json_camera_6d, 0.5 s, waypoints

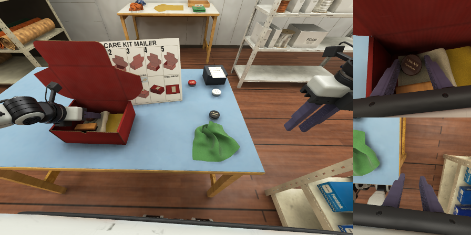R 379 28 405, 0 64 77, 99 8 -7, 35. L -400 -8 600, 1 4 100, 100 1 -1, 58. Base. Head 3 50. Camera 492, 0 -64 -77
{"right": {"position": [0.379, 0.028, 0.405], "rotation": [0.103, -0.768, 0.632, 0.995, 0.080, -0.065], "gripper": 0.035}, "left": {"position": [-0.400, -0.008, 0.600], "rotation": [0.015, -0.999, 0.040, 1.000, 0.014, -0.009], "gripper": 0.058}, "base": [0.000, 0.000, 0.000], "head": [0.052, 0.881]}

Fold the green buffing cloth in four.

{"right": {"position": [0.379, 0.028, 0.405], "rotation": [0.103, -0.768, 0.632, 0.995, 0.080, -0.065], "gripper": 0.034}, "left": {"position": [-0.380, -0.034, 0.504], "rotation": [0.012, -0.978, 0.207, 1.000, 0.011, -0.010], "gripper": 0.055}, "base": [0.000, 0.000, 0.000], "head": [0.054, 0.881]}
